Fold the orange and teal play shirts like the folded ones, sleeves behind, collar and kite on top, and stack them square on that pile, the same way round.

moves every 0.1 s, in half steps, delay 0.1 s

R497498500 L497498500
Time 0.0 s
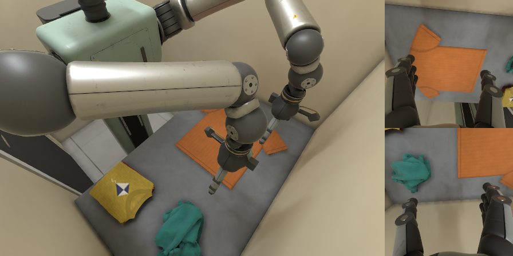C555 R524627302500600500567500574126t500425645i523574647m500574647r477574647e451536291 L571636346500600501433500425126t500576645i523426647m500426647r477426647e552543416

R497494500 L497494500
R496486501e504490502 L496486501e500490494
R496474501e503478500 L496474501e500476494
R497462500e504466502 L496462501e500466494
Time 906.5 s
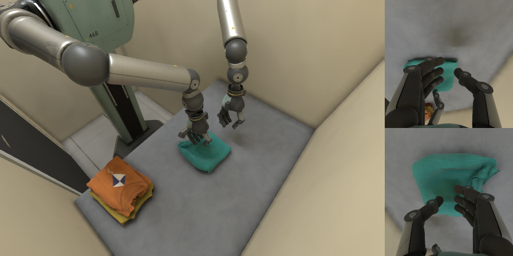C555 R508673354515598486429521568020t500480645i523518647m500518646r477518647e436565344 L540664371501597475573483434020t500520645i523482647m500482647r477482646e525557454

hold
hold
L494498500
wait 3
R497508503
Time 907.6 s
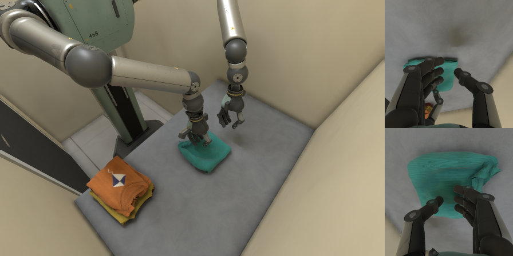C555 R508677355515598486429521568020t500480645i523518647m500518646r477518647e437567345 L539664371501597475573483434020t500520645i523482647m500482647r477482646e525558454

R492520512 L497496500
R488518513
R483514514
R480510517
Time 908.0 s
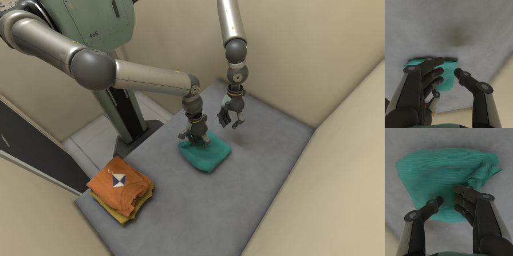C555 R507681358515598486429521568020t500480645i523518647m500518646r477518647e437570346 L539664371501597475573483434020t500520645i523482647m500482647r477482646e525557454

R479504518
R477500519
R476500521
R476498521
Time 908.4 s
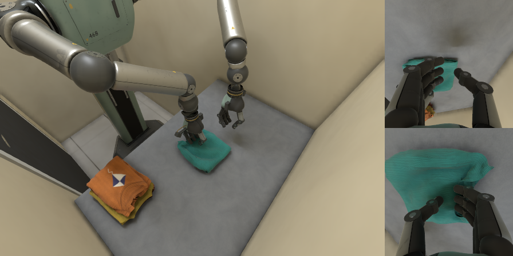C555 R503683362515598485429521568020t500480645i523518647m500518646r477518647e437571345 L539664371501597475573483434020t500520645i523482647m500482647r477482646e525557454

R476498521e504496502
R477498519 Le498500494
R477500519
R479498518
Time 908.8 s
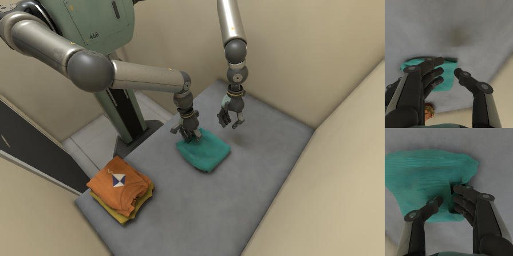C555 R498683366515598486429521568020t500480645i523518647m500518646r477518647e436570344 L539665371500597475573483434020t500520645i523482647m500482647r477482646e525558454

R479500518
R480498517
R480500517
R480500517
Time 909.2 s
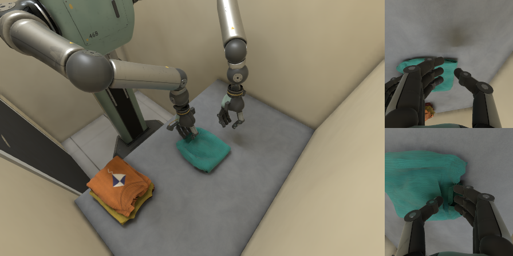C555 R494683370515598485430521568020t500480645i523518647m500518646r477518647e436569344 L539664371501597475573483434020t500520645i523482647m500482647r477482646e525557454

R483500514
R488498508
R494498502
hold
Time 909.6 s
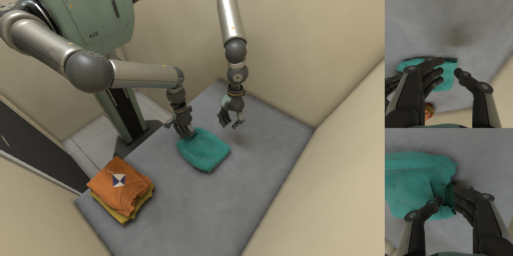C555 R491683373515598485430521568020t500480645i523518647m500518646r477518647e436570343 L539664371501597475573483434020t500520645i523482647m500482647r477482646e525557454

hold
R497500500501500502500
R497500500503500503500
R500500500504500505500
R500500500504500505500
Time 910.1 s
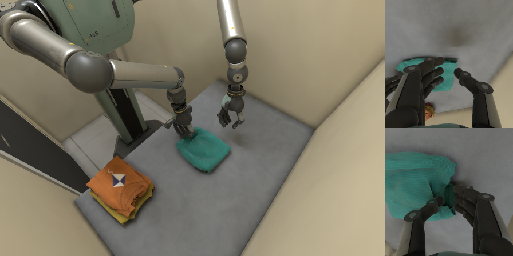C555 R491684373514598486429519568020t500480645i523518647m500518646r477518647e436570343 L539664371501597475573483434020t500520645i523482647m500482647r477482646e525557454

R499500498505500506500
R499498498507500505500
R499498498505500503500
R497500500504500505500
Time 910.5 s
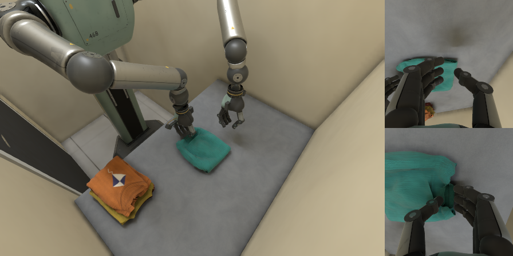C555 R491684373510599490429514569020t500480645i523518647m500518646r477518647e436570343 L540664371501597475573483434020t500520645i523482647m500482647r477482646e525557454

R497500500504500505500
R497500500505500506500
R499500498505500506500
R500500500507500505500
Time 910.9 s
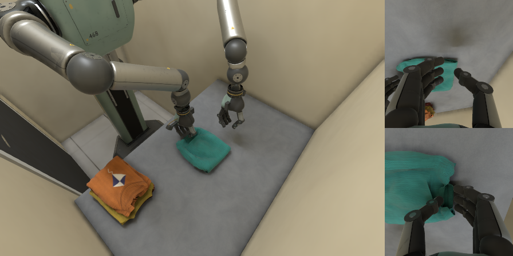C555 R491684373506600494428509569020t500480645i523518647m500518646r477518647e436571344 L539664371501597475573483434020t500520645i523482647m500482647r477482646e525557454

R497500500505500503500
R496498501503500503500
R494498502503500503500
R492498506
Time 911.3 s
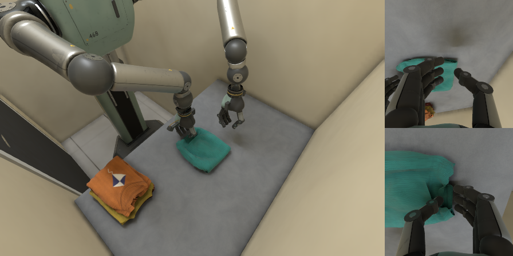C555 R491684373502600497428504569020t500480645i523518647m500518646r477518647e436572344 L539664371501597475573483434020t500520645i523482647m500482647r477482646e525557454

R487500509501500502500
R483500511501500502500
R483498511
R483498514501500502500
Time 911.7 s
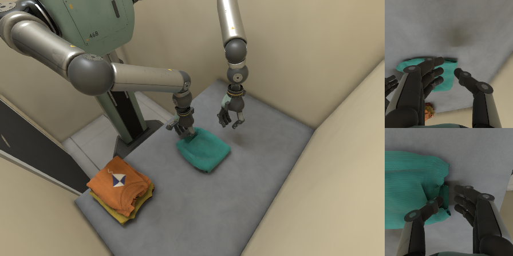C555 R489685375501600499428502569020t500480645i523518647m500518646r477518647e435572343 L540664371501597475573483434020t500520645i523482647m500482647r477482646e525557454

R483498514
R483498514501500502500
R489498509
hold
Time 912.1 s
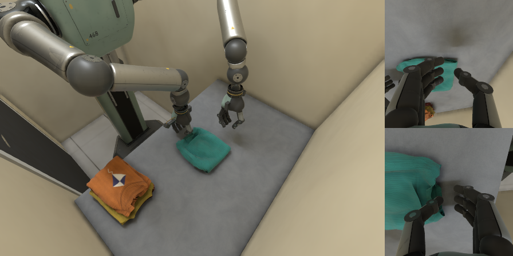C555 R486685378500600499428500569020t500480645i523518647m500518646r477518647e435572343 L540664371501597475573483434020t500520645i523482647m500482647r477482646e525557454

hold
R495478497t500497500i500503500m500503500r500503500 L488502505503502503500t500503500i500497500m500497500r500496500
R493458495t500494500i500507500m500507500r500507500 L475504508508502506500t500507500i500493500m500494500r500493500
R494452490503500500500t500490500i500510500m500510500r500510500 L467504510511502509500t500510500i500490500m500491500r500490500
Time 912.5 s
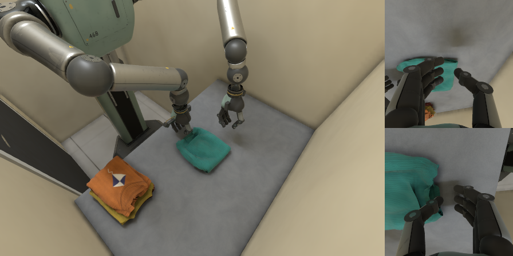C555 R486683378500600500428500569021t500479645i523519647m500518646r477518647e435571342 L539665371500597476573484433021t500520645i523482647m500481647r477482646e525557454

R491458484t500489500i500511500m500512500r500512500 L461506510511502509500t500512500i500489500m500489500r500489500
R496466474506500500500t500489499i500510500m500511500r500511500 L458508509511502509500t500511500i500489500m500489500r500489500
R501474465510500502500i500507500m500507500r500507500 L455508509510502512500i500493500
R507478452510500502500 L456508506510504512500r500496500
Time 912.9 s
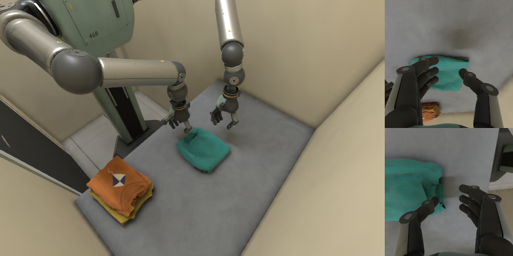C555 R485674374499600502428498569044t500469645i523530647m500530647r477530647e431566338 L531666373493598484573494432043t500531645i523470647m500470647r477470646e524558451

R512480443510500502500t500498500 L456508506511504509500
R516486436508500503500 L454506505509502508500
R518490432508500503500 L454506505508502509500
R519492433507500502500 L460506503508502509500
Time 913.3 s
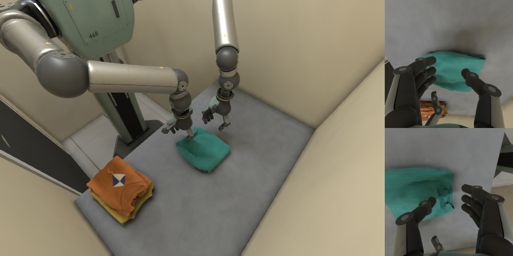C555 R488670363497600509428492569051t500465645i523534647m500534646r477534647e427564334 L522668375485598491571505430051t500535645i523467647m500466647r477466646e522559447

R517496440506500500500 L466504500506502508500
R508498467 L479500500
R501498489
hold
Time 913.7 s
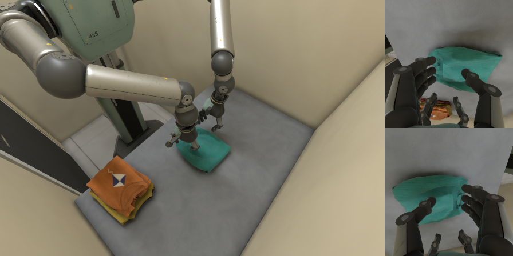C555 R492670351496599514428488568051t500464645i523534647m500534646r477534647e427564334 L515669375479598496570512429051t500535645i523467647m500466647r477466646e521560444

hold
R497498503500500500500
hold
L498500501
hold
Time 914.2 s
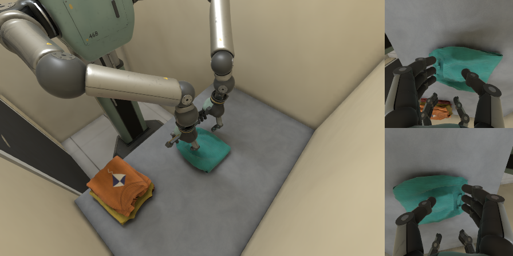C555 R492669351496599514428488568051t500464645i523534647m500534646r477534647e427564334 L515669375479598496570512429051t500535645i523467647m500466647r477466646e521560444

hold
L498498501
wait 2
B502500500
B510500500
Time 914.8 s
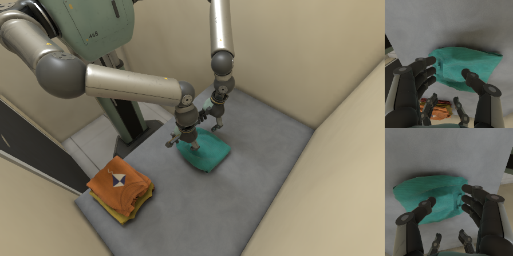C555 R492669351496599514428488568051t500464645i523534647m500534646r477534647e427564334 L515669375479598496570512429052t500535645i523467647m500466647r477466646e521560444

B521500500
B531500500
L505504496 B539500500
B543500500
